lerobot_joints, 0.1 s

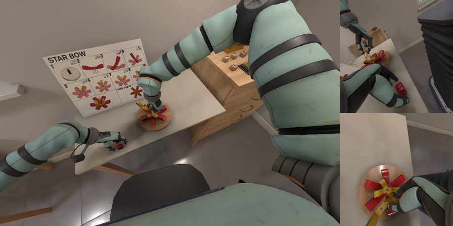R joints 115 32 -115 101 -88 58 13, 460 -12 97, 39 48 -78, -49 -61 -62, 4, tips 13 27 105, 13 50 106, 6 37 59. L joints 26 63 -40 124 99 -66 3, 327 157 28, -24 -10 -97, -37 93 0, 27, tips 12 -12 105, 13 -66 106, 5 -37 62. Torso joints 241. Base. Camera 132 -16 553, 51 -15 -84, -23 -97 3
{"right_j1.pos": 115.3, "right_j2.pos": 32.4, "right_j3.pos": -115.3, "right_j4.pos": 101.0, "right_j5.pos": -88.2, "right_j6.pos": 57.6, "right_j7.pos": 13.5, "right_grip.pos": 4, "right_thumb_x.pos": 12.7, "right_thumb_y.pos": 27.1, "right_thumb_z.pos": 105.3, "right_index_x.pos": 13.0, "right_index_y.pos": 49.9, "right_index_z.pos": 105.9, "right_middle_x.pos": 5.6, "right_middle_y.pos": 36.6, "right_middle_z.pos": 58.5, "left_j1.pos": 26.2, "left_j2.pos": 62.5, "left_j3.pos": -40.0, "left_j4.pos": 124.0, "left_j5.pos": 99.3, "left_j6.pos": -65.8, "left_j7.pos": 3.0, "left_grip.pos": 33, "left_thumb_x.pos": 12.3, "left_thumb_y.pos": -11.9, "left_thumb_z.pos": 104.7, "left_index_x.pos": 12.5, "left_index_y.pos": -66.1, "left_index_z.pos": 105.6, "left_middle_x.pos": 5.3, "left_middle_y.pos": -36.6, "left_middle_z.pos": 62.0, "t1.pos": 241.3, "forward.pos": 0.0, "left.pos": 0.0, "turn_left.pos": 0.0}

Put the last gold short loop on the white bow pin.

{"right_j1.pos": 115.4, "right_j2.pos": 36.5, "right_j3.pos": -116.4, "right_j4.pos": 103.9, "right_j5.pos": -88.8, "right_j6.pos": 57.2, "right_j7.pos": 3.6, "right_grip.pos": 0, "right_thumb_x.pos": 12.7, "right_thumb_y.pos": 30.1, "right_thumb_z.pos": 104.2, "right_index_x.pos": 13.2, "right_index_y.pos": 47.4, "right_index_z.pos": 104.9, "right_middle_x.pos": 5.5, "right_middle_y.pos": 36.6, "right_middle_z.pos": 59.2, "left_j1.pos": 26.2, "left_j2.pos": 62.5, "left_j3.pos": -40.0, "left_j4.pos": 124.0, "left_j5.pos": 99.2, "left_j6.pos": -65.8, "left_j7.pos": 3.0, "left_grip.pos": 34, "left_thumb_x.pos": 12.4, "left_thumb_y.pos": -11.5, "left_thumb_z.pos": 104.6, "left_index_x.pos": 12.0, "left_index_y.pos": -66.6, "left_index_z.pos": 105.5, "left_middle_x.pos": 5.2, "left_middle_y.pos": -36.6, "left_middle_z.pos": 61.3, "t1.pos": 241.3, "forward.pos": 0.1, "left.pos": 0.0, "turn_left.pos": 0.0}
